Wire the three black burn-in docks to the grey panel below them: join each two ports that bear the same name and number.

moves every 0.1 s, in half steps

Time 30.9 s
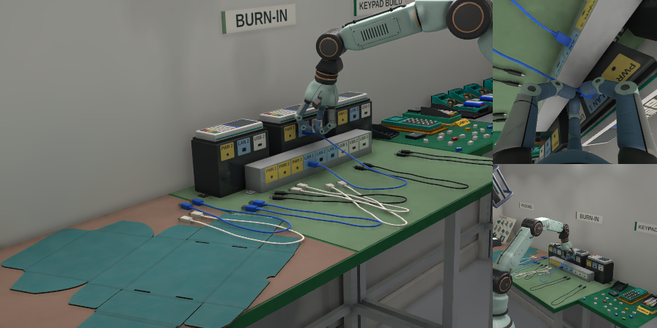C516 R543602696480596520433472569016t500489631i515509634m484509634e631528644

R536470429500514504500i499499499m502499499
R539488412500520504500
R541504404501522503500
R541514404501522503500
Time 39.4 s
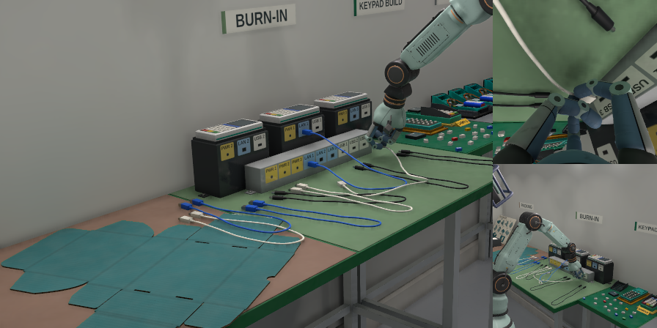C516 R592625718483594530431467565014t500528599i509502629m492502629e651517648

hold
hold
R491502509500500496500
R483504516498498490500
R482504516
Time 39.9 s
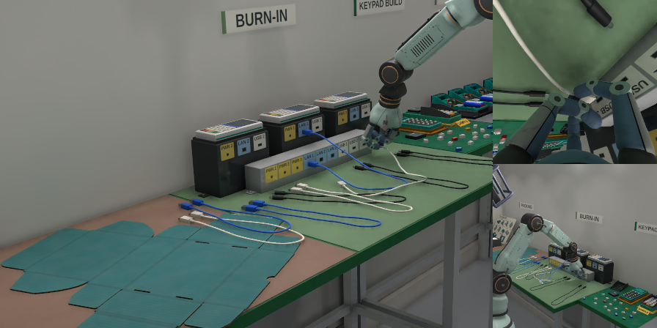C516 R590625720487595529430471565014t500528598i509502629m492502629e649519650

R488502512
R491500509501500498500
R492500507
R494500504
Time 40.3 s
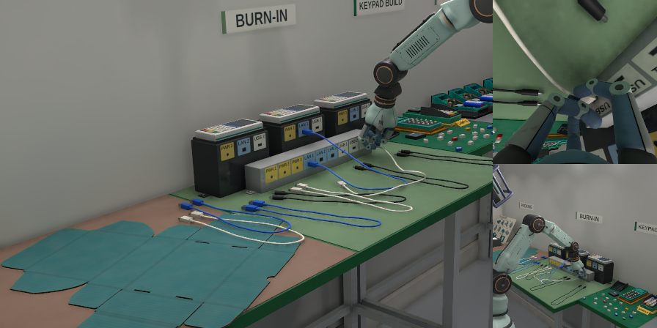C516 R588625722488595529429472565014t500528599i509502628m492501628e647521651

R496500503
hold
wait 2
R495500506
R491500509
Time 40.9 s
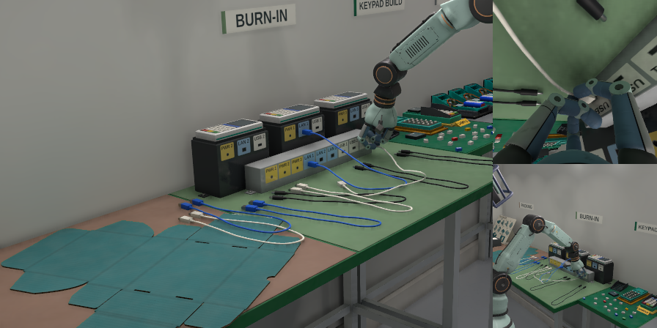C516 R588625722488595529429471565014t500528598i509501628m492500628e647521652

R490500511496500503500
R488500512494502508500
R487502514491502509500t500500502
R486502516492500507500t500500503i493504498
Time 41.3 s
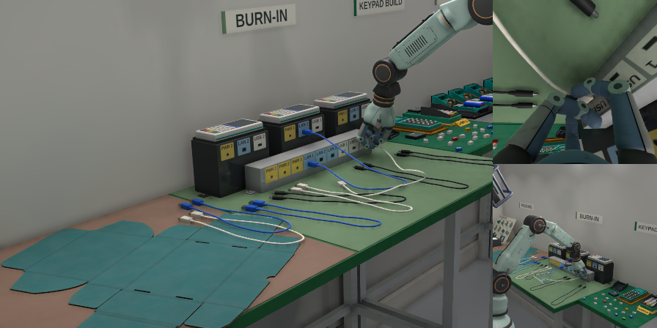C516 R587625723484596525431471566014t500528599i509498626m492497626e646522653

R485500517492500507500t500500501m505504499
R485500517494502508500t500500498i492505498m505504499
R489502515
R490500511498500504500m506505499
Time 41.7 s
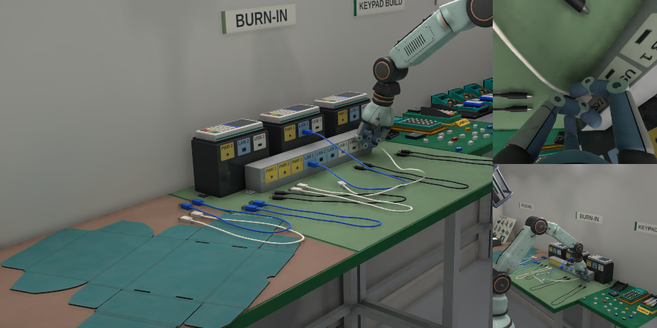C516 R585625725480596521433471568016t500528599i509495625m492494625e646523655

hold
R491500509500500500500
hold
hold
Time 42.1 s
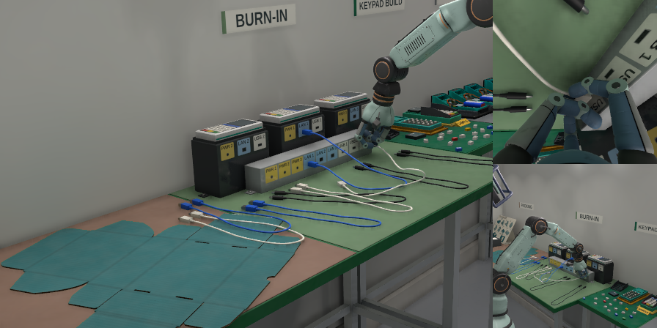C516 R585625725480596521433471568016t500528598i508495625m491494625e646523655

R496498505
R500498500
R504498497
R507498494
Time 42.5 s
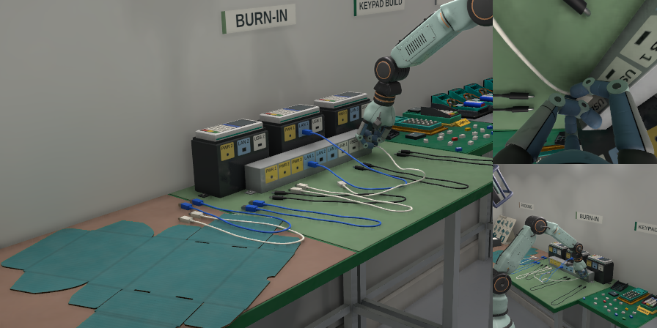C516 R586625724480596521433471568014t500528598i508498627m491497626e647522655

R508498493
R508500493
R507500494
hold
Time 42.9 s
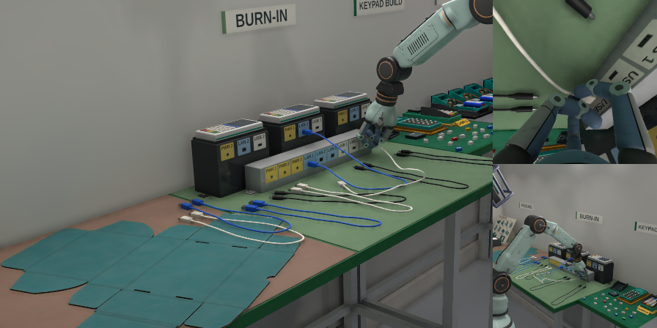C516 R587625723480596521433471568014t500528598i508503629m492502628e648521654

Rt500500501
hold
R504498497t500490515i503503504m498504504
R504486497t500463531i507506504m493507505
R504468495t500459529i508507504m493508505
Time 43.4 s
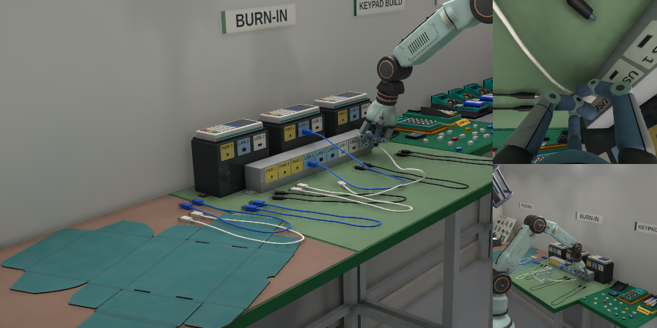C516 R588624722480596521433471568010t500515615i511505632m490505632e649521653

R502444492500504500500t500470517
R501426483500508500500t500486506i501501500m499501500
R492418461502512501500i499499499m501498499
R482426440502516501500
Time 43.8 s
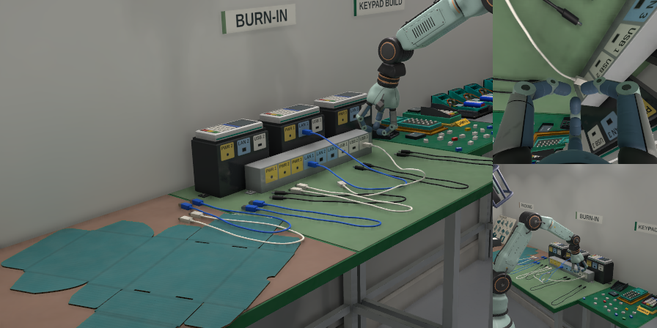C516 R587609718480595522436470571018t500484633i515509633m485509633e653515646

R469448421499518502500
R461470410499518502500i499499500
R456488406502518501500
R452496404502518501500
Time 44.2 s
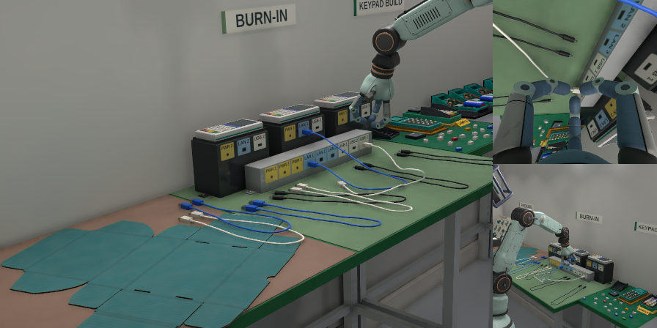C516 R580602700483595526447469579016t500484633i514508633m486508633e655510637

R451500404502518501500
R452502404502518501500
R454502405499518502500
R453502403499518502500
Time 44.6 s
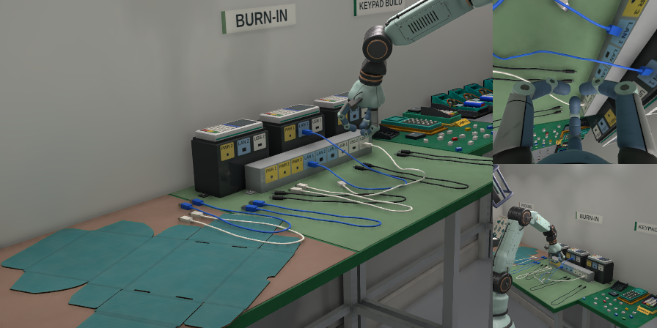C516 R570602679486595529458467585016t500484633i514508633m486508633e653510632

R455510408502518501500
R456524411502518501500
R464546426501516503500
R474562443501516503500
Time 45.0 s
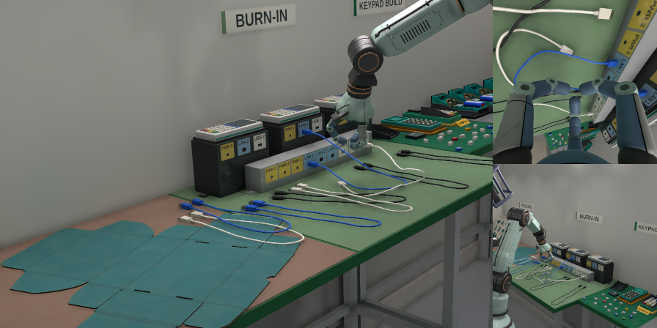C516 R561607661489594533470466589016t500484633i514508633m486508633e645513629

R484566468499512502500
R493560488500508500500
R499542497
R503528499
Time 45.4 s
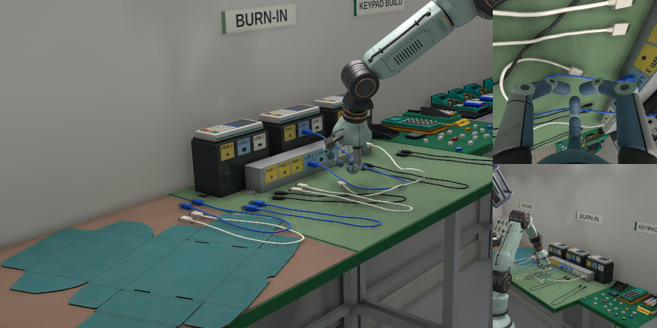C516 R558619656491594534476465591016t500484633i514508633m486508633e638517628

R502514501
hold
hold
hold
Rt500505505
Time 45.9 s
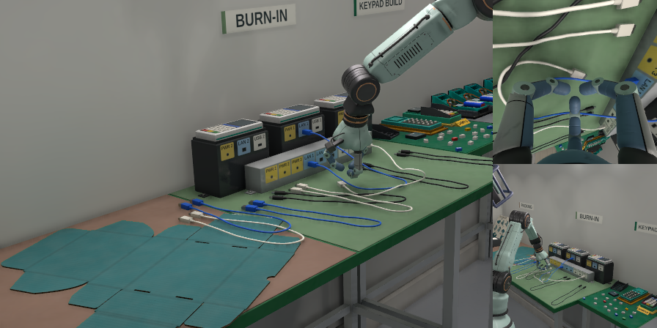C516 R559621657491594534476465591016t500484633i514508633m486508633e637517628

Rt500508501
Rt500514493
Rt500514493
Rt500513492
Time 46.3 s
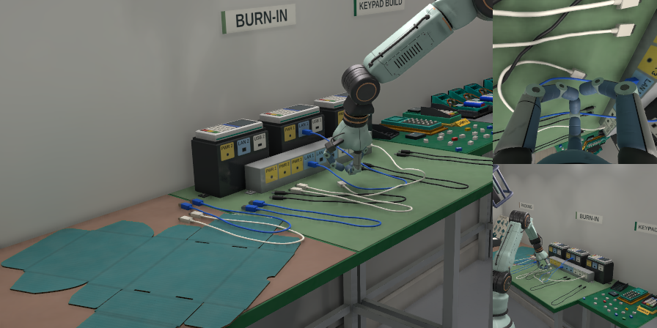C516 R559621657491594534476465591006t500500629i514508633m486508633e637517628

Rt500512491
Rt500512490
Rt500511490
Rt500510489
